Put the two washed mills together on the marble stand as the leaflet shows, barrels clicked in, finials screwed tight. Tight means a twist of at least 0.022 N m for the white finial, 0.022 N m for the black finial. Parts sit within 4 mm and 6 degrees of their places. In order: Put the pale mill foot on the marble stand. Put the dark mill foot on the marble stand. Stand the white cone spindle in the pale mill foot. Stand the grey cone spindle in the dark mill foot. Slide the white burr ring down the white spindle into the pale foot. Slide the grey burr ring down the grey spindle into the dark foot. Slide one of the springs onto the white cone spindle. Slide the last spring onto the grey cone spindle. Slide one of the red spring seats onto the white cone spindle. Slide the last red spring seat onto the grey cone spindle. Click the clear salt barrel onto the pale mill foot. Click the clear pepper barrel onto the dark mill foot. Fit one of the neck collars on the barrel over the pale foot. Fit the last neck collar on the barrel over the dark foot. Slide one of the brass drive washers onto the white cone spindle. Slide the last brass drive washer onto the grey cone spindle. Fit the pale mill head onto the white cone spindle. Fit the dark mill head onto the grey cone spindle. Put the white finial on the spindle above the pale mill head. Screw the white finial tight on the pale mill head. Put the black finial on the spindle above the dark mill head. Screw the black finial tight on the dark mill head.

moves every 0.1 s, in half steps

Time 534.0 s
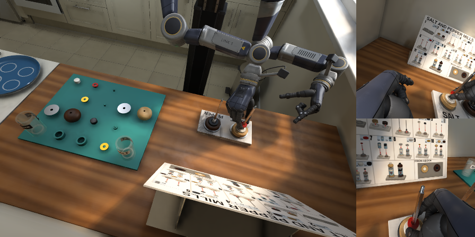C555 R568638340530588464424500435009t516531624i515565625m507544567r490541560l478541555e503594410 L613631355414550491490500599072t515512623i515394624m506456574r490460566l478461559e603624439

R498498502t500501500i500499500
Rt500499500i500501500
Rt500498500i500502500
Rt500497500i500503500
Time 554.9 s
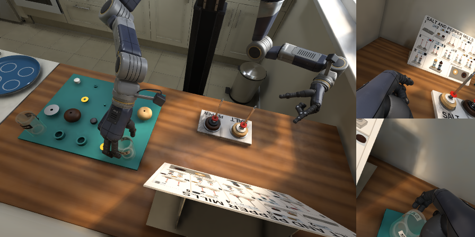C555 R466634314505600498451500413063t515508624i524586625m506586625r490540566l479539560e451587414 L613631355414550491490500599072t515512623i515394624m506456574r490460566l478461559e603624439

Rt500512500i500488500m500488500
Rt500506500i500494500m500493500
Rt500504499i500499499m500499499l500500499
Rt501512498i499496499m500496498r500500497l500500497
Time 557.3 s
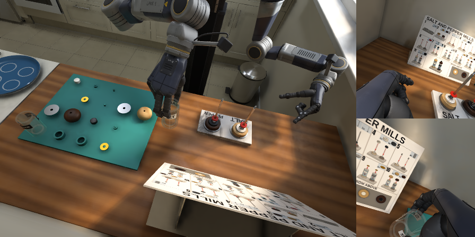C555 R503601330505600497451500413044t515517624i524576625m506577625r490542556l478542551e459577405 L613631355414550491490500599072t515512623i515394624m506456574r490460566l478461559e603624439

R590456539e552476472
R592458541e558476472
R592460541e562474474
R592460539e568472477
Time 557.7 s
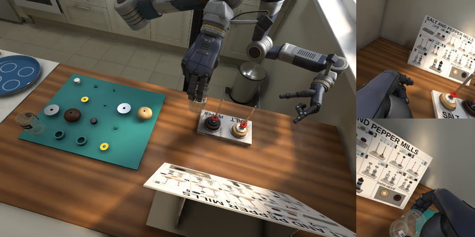C555 R523592338505600497451500413044t515517624i524576625m506577625r490542556l478542551e471572399 L613631355414550491490500599072t515512623i515394624m506456574r490460566l478461559e603624439

R594464535e574472481
R596470529e580470485
R596484519
R590496509
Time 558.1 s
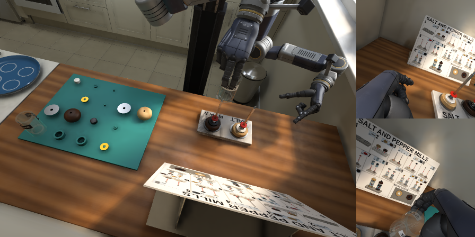C555 R542587343505600497451500413044t515517624i524576625m506577625r490542556l478542551e488566396 L613631355414550491490500599072t515512623i515394624m506456574r490460566l478461559e603624439

R570506503
R548508496
R522506498
hold
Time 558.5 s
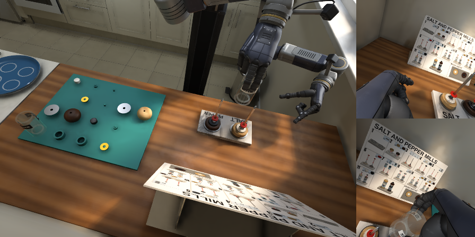C555 R556588343505600498451500413044t515517624i524576625m506577625r490542556l478542551e499564397 L613631355414550491490500599072t515512623i515394624m506456574r490460566l478461559e603624439

hold
Rt503521496r500501500
hold
hold
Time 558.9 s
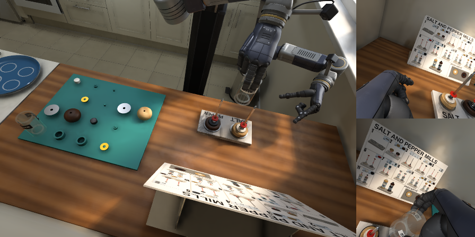C555 R556588343505600497451500413044t516517624i524576625m506577625r490543556l478542551e499564397 L613631355414550491490500599072t515512623i515394624m506456574r490460566l478461559e603624439

R514502498
R530504494
R542504492
R544504490
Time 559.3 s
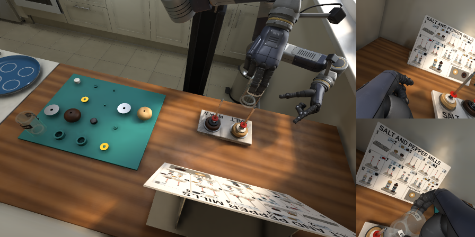C555 R562589341505600498451500413044t516517624i524576625m506577625r490543556l478542551e505563398 L613631355414550491490500599072t515512623i515394624m506456574r490460566l478461559e603624439

R538504492500500498500t500521496
R528504494
R512510498
R502516502500500500500
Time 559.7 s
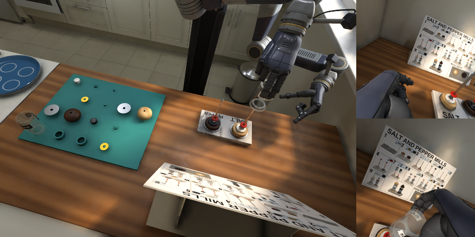C555 R569591340505600498451501413044t515517624i524576625m506577625r490543556l478542551e511561399 L613631355414550491490500599072t515512623i515394624m506456574r490460566l478461559e603624439

R498520504e498504500
R498522504
R498530502
R498540504
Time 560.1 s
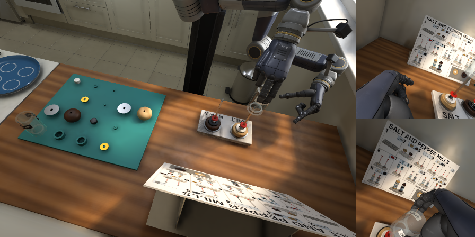C555 R569597340505600498451501413044t515517624i524576625m506577625r490543556l478542551e511563400 L613631355414550491490500599072t515512623i515394624m506456574r490460566l478461559e603624439

R498556504
R498570502
R498576502
R498572504
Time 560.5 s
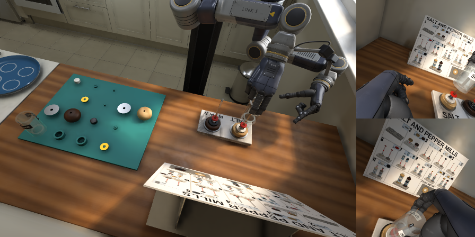C555 R569612340505600498451501413044t515517624i524576625m506577625r490543556l478542551e510571401 L613631355414550491490500599072t515512623i515394624m506456574r490460566l478461559e603624439

R498558504
R498542502502500498500
R492528492510500494500
R488518484516500490500
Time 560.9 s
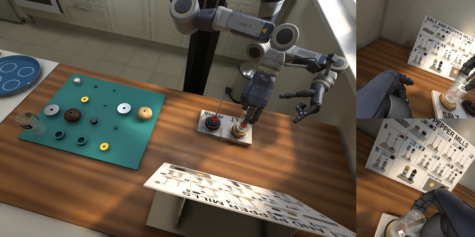C555 R568622339507600502451505413044t515517624i524576625m506577625r490543556l478542551e510575403 L613631355414550491490500599072t515512623i515394624m506456574r490460566l478461559e603624439

R490512488512500492500
R496508498
R500504508
R504500512e500496498
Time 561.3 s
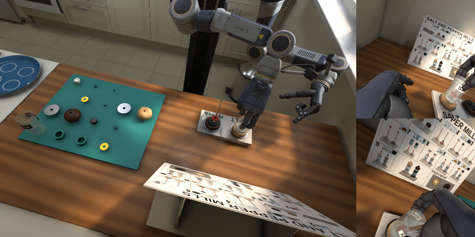C555 R568625338510599507451512413044t515517624i524576625m506577625r490543556l478542551e510575403 L613631355414550491490500599072t515512623i515394624m506456574r490460566l478461559e603624439

R502498510
hold
R500498506496500502500
R504500510490500504500
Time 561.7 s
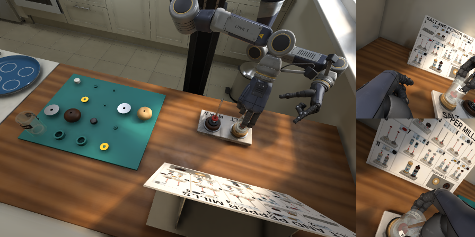C555 R568625338510599506451510413044t515517624i524576625m506577625r490543556l478542551e510575402 L613631355414550491490500599072t515512623i515394624m506456574r490460566l478461559e603624439

R504502512488500506500
R502502510490500506500
R500502506494500504500
hold
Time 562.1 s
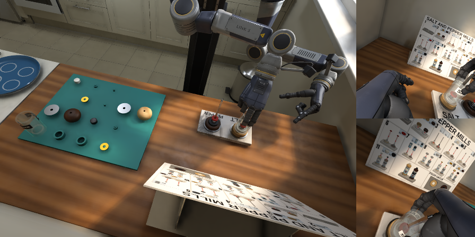C555 R569626340506600499451502413044t515517624i524576625m506577625r490543556l478542551e510576403 L613631355414550491490500599072t515512623i515394624m506456574r490460566l478461559e603624439

hold
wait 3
R496498504
hold
hold
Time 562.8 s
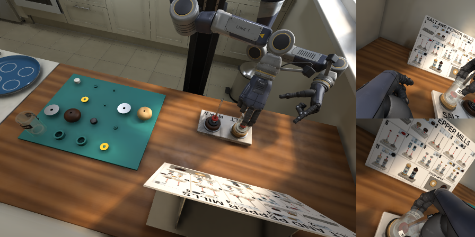C555 R569626340506600499451502413044t515517624i524576625m506577625r490543556l478542551e510577403 L613631355414550491490500599072t515512623i515394624m506456574r490460566l478461559e603624439

hold
R498504502t503533490i497483496m500484495l500500501
R498512502t506548480i497475493m499476491
R498520504t506549480
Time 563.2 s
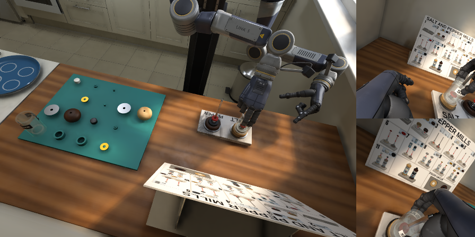C555 R569626340506600498451501413043t515518624i524575625m506576625r490543556l478542551e510577403 L613631355414550491490500599072t515512623i515394624m506456574r490460566l478461559e603624439

R496526504t506549479i497474493m500475491l501500500
R494532502
R494538502t505549479i497474493
R496540504
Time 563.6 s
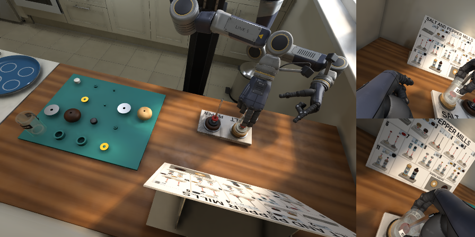C555 R569627339506600497451501413043t516518624i524575625m507576624r490543556l478542551e510577403 L613631355414550491490500599072t515512623i515394624m506456574r490460566l478461559e603624439

hold
hold
hold
R498524504
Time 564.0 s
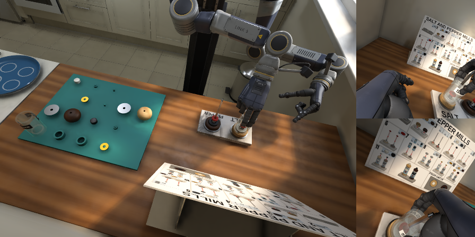C555 R568627340506600497451500413043t515518624i524575625m507576624r490543556l478542551e510577403 L612631355414550491490501599072t515512623i515394624m506456574r490460566l478461559e603624439

R498510504
R500500502
R500490504
R498490506
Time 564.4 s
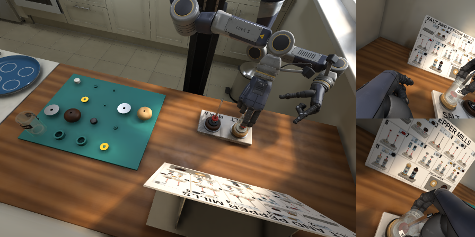C555 R569626339505600499451502413043t515518624i524575625m507576625r490543556l478542551e510577403 L613631354414550491490500599072t515512623i515394624m506456574r490460566l478461559e603624439

hold
R498494504
hold
hold
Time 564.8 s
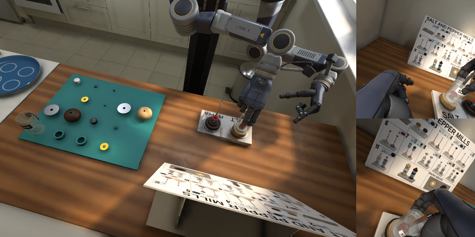C555 R568626340505600499451501413043t515518624i524575625m507576625r490543556l478542551e510577403 L613631355414550491490500599072t515512623i515394624m506456574r490460566l478461559e603624439

hold
R500500502
R498504504t504539487i498480495m499481494
R498504504t501514498i499493499m500493499
Rt500499500i500501500m500501500
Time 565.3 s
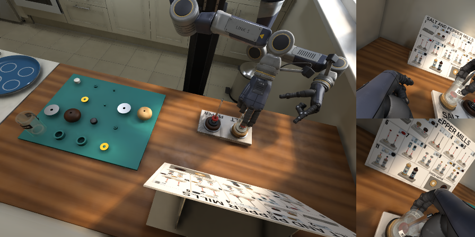C555 R568626340505600499451501413044t515517624i525575625m506577625r490543556l478542551e510577403 L613631355414550491490500599072t515512623i515394624m506456574r490460566l478461559e603624439

Rt500498500i499502500m500502500
Rt500498500i500503500m500503500
Rt500497500i500504500m500504500
Rt501489499i500512500m500512500r500498503l501498502
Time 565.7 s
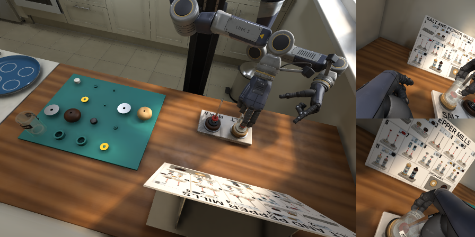C555 R569626340506600499451502413051t515514624i524579625m506580625r490543556l478542551e510577403 L613631355414550491490500599072t515512623i515394624m506456574r490460566l478461559e603624439

Rt500491500i499509500m500511500r500499503l501497503
Rt500495500i499504500m500505500r500498506l500498505
Rm500498500r500499504
Rt500501500r500500502l500500503
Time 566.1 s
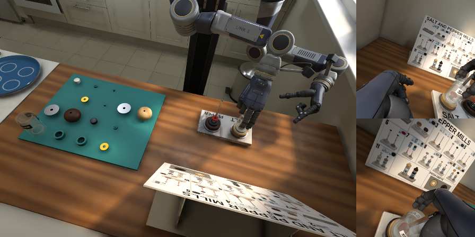C555 R569626340506600499451502413068t515505624i524587625m506589625r490541562l478539556e510577403 L613631355414550491490500599072t515512623i515394624m506456574r490460566l478461559e603624439

Rr500500502
Rt500501500r500500502l501500502
Rr500500502
Rr500500502l500500502
R498494502l500500501
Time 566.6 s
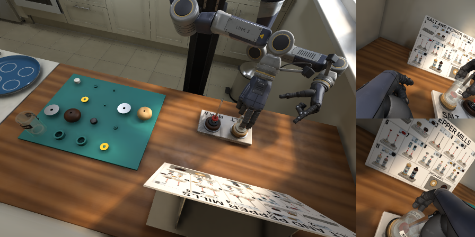C555 R569626340506600499451502413066t515506624i524587625m506587625r490541565l478539559e510577403 L613631355414550491490500599072t515512623i515394624m506456574r490460566l478461559e603624439

R498476502r500499501
R498454504
R494430504e494470488
R486414502e488462484
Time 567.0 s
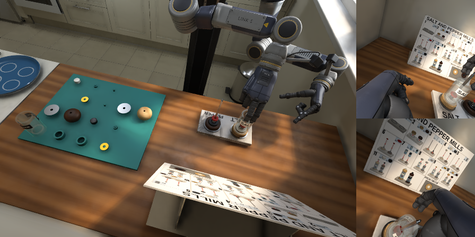C555 R568615340506600498451501413066t515506624i524587625m506587625r490540566l478539559e509574402 L613631355414550491490500599072t515512623i515394624m506456574r490460566l478461559e603624439

R462414502e466468482
R434428502
R410458501
R398486501
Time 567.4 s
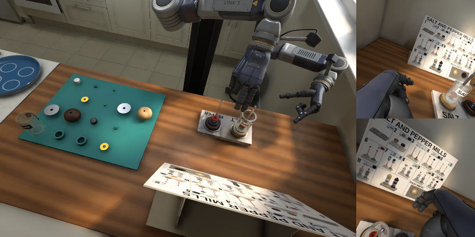C555 R553602339506600498451501413066t515506624i524587625m506587625r490540566l478539559e497571398 L613631355414550491490500599072t515512623i515394624m506456574r490460566l478461559e603624439

R392502501
R392508501e408522507
R394512501
R394512501
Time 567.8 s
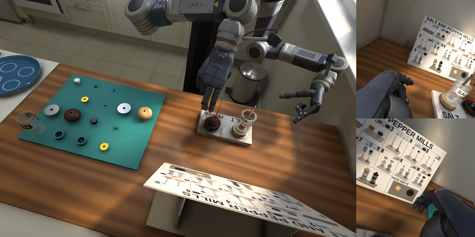C555 R530605339506600498451501413066t515506624i524587625m506587625r490540566l478539559e477576400 L613631355414550491490500599072t515512623i515394624m506456574r490460566l478461559e603624439

R392510501
R392510501e420518531
R392510501e422514535
R392510501500500502500e428516541
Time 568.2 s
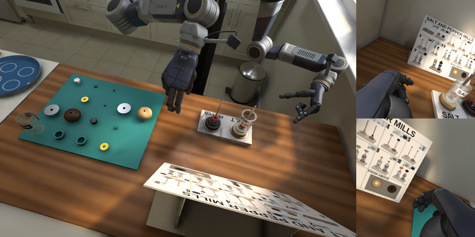C555 R509607339506600498451501413066t515506624i524587625m506587625r490540566l478539559e459581407 L613631355414550491490500599072t515512623i515394624m506456574r490460566l478461559e603624439

R394510501e436516544
R394510501e440516546
R392510501e444514548
R392510501498500500500e450512550
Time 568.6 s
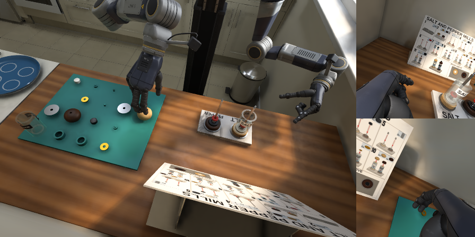C555 R483609338505600498451501413066t515506624i524587625m506587625r490540566l478539559e445585417 L613631355414550491490500599072t515512623i515394624m506456574r490460566l478461559e603624439

R394510501e456512550
R394510499e460508546
R392512499e464504542
R392510501e470502540
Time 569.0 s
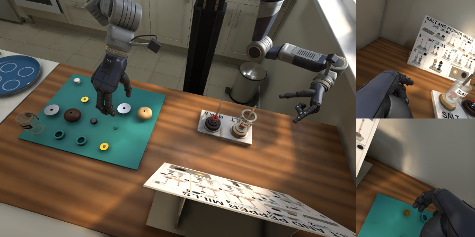C555 R462612337505600498451500413066t515506624i524587625m506587625r490540566l478539559e436587427 L613631355414550491490500599072t515512623i515394624m506456574r490460566l478461559e603624439

R394510501e474500538
R394510501e476498532
R394510501e480498528
R394510499e482494522
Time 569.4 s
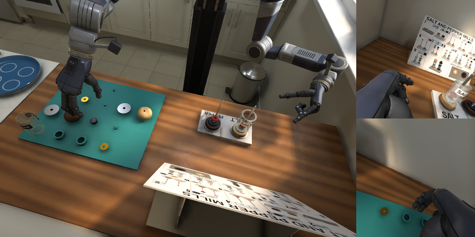C555 R439614337505600498451501413066t515506624i524587625m506587625r490540566l478539559e430586435 L613631355414550491490500599072t515512623i515394624m506456574r490460566l478461559e603624439

R394510499e484490516
R394510499e486488512
R394508501e490486506
R396510501e492482500
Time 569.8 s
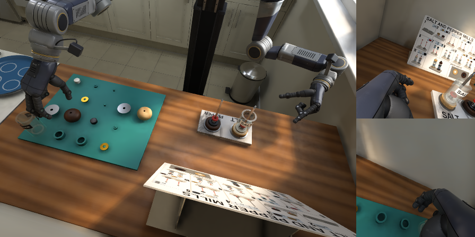C555 R412617337506600498451501413066t515506624i524587625m506587625r490540566l478539559e427584437 L613631355414550491490500599072t515512623i515394624m506456574r490460566l478461559e603624439

R396510499e494478492
R396512499e496474482
R400516499e502472474
R410522499e508472468
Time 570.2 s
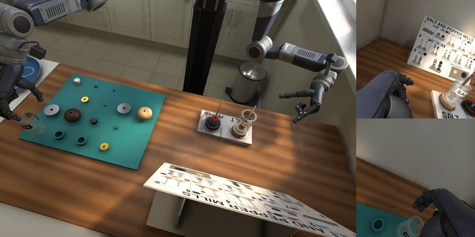C555 R390621336506600498451501413066t515506624i524587625m506587625r490540566l478539559e426578434 L612631355414550491490500599072t515512623i515394624m506456574r490460566l478461559e603624439

R436532502e510480470
R462536500
R484522500
hold
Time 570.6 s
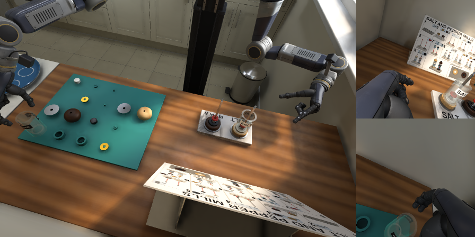C555 R382627336506600498451501413066t515506624i524587625m506587625r490540566l478539559e428575429 L612631355414550491490500599072t515512623i515394624m506456574r490460566l478461559e603624439

hold
hold
hold
hold
R504498502
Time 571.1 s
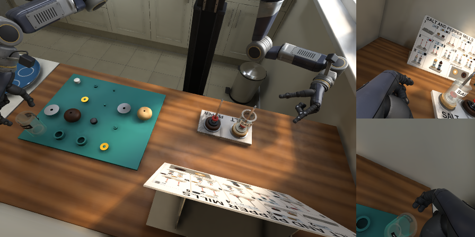C555 R382627336505600497451500413066t515506624i524587625m506587625r490540566l478539559e428575429 L612631355414550491490500599072t515512623i515394624m506456574r490460566l478461559e603624439

R506498502
hold
hold
hold
R504514500
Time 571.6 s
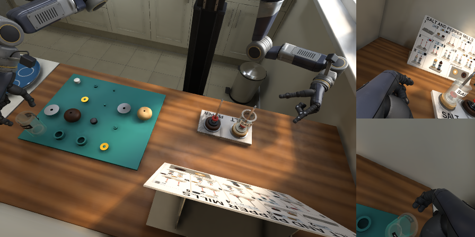C555 R383627336505600497451500413066t515506624i524587625m506587625r490540566l478539559e428576429 L612631355414550491490500599072t515512623i515394624m506456574r490460566l478461559e603624439

R506528500
R506534500
R504528502
R504516502
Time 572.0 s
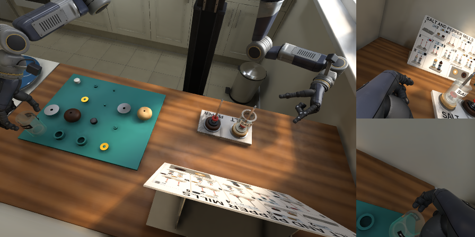C555 R383633335505600498451500413066t515506624i524587625m506587625r490540566l478539559e430578428 L612631355414550491490500599072t515512623i515394624m506456574r490460566l478461559e603624439

hold
hold
Rt500505500i500496500m500496500
Rt500512500i500488500m500488500
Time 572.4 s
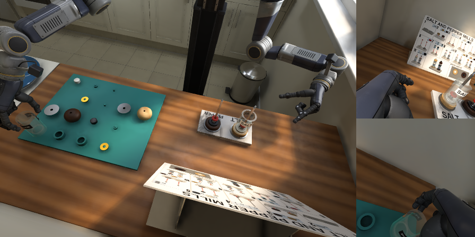C555 R383634335505600497451500413060t515509624i524584625m506585625r490540566l478539559e430578428 L612631355414550491490500599072t515512623i515394624m506456574r490460566l478461559e603624439

Rt500512500i500488500m500488500
Rt500506500i500493500m500493500
Rt501504500i500500499m500499500
Rt501513498i499497499m500496498r500500497l501501498
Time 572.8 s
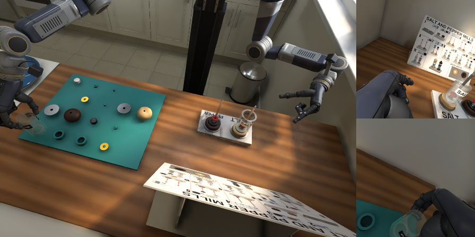C555 R383634335505600497451500413047t515515625i524577625m506578626r490540566l478539559e430578428 L612631355414550491490500599072t515512623i515394624m506456574r490460566l478461559e603624439

Rt501520496i499493499m500492497
Ri499492499r500500497l501500497
Rt501519497i499488499m500488498r500500497l501500498
Rr500500497l500500498
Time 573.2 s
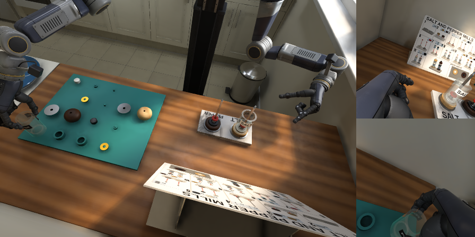C555 R383634335505600497451500413045t515517624i524576625m506578625r490540562l479539556e430578428 L612631355414550491490500599072t515512623i515394624m506456574r490460566l478461559e603624439

Rt501519496r500500497l500500498
Rt501521496i499490498r500500497l500500498
hold
R502494504i499491498r500501498l500501498
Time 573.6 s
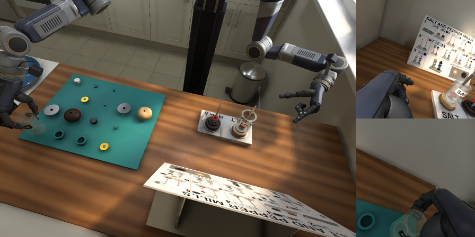C555 R383634335505600497451500413044t515517624i524576625m506577625r490540559l479540554e430578428 L612631355414550491490500599072t515512623i515394624m506456574r490460566l478461559e603624439

R506478504
R514458504
R534440506r500501499l500501499
R560436510
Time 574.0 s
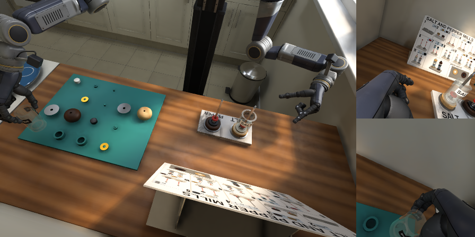C555 R389624336505600497451500413045t515517624i524576625m507577625r490541557l478541552e428578432 L612631355414550491490500599072t515512623i515394624m506456574r490460566l478461559e603624439

R582446515
R596458515r499501499l500501499e492516532
R602466513e496512522
R604472515
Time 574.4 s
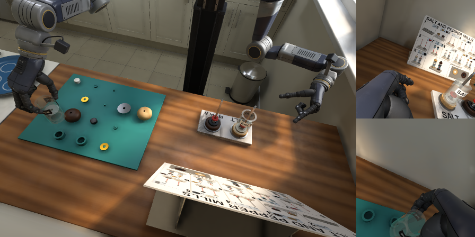C555 R409616339505600497451500413044t515517624i524576625m507577625r490542556l478542551e426582439 L612631355414550491490500599072t515512623i515394624m506456574r490460566l478461559e603624439

R606474515
R604472515
R604472513e508504490
R604472513e508500484
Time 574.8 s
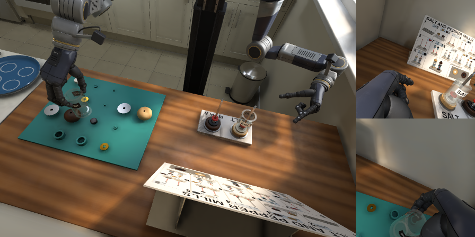C555 R429611341505600497451500413044t515517624i524576625m507577625r490542556l478542551e427585440 L613631355414550491490500599072t515512623i515394624m506456574r490460566l478461559e603624439

R604472515e510498478
R604472515500500500500e514498472
R604472513e516494464
R604472513e520490458
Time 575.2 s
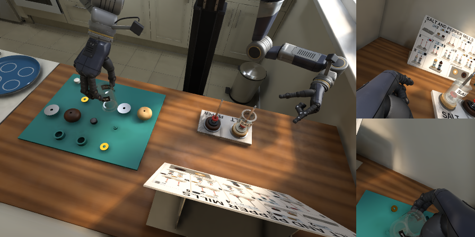C555 R454604344504600497451499413044t515517624i524576625m507577625r490542556l478542551e430585434 L613631355414550491490500599072t515512623i515394624m506456574r490460566l478461559e603624439

R602472515e524488454
R602472515e528486450
R602472515e534484446
R602470515e540482444
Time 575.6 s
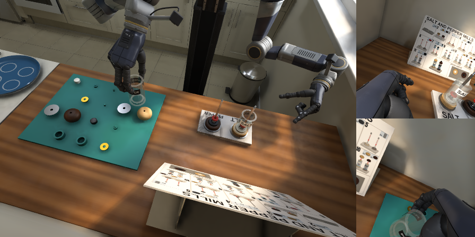C555 R477598347504600497451499413044t515517624i524576625m507577625r490542556l478542551e436582424 L613631355414550491490500599072t515512623i515394624m506456574r490460566l478461559e603624439

R602472515e548480442
R602472515e552478442
R602472515e556476444
R602472513e564478446
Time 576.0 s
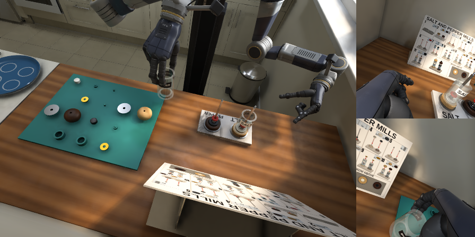C555 R499592350505600497451500413044t515517624i524576625m507577625r490542556l478542551e448578411 L613631355414550491490500599072t515512623i515394624m506456574r490460566l478461559e603624439

R604476511e572476449
R602478507e578474453
R598484503e576476461
R590490497e572482471
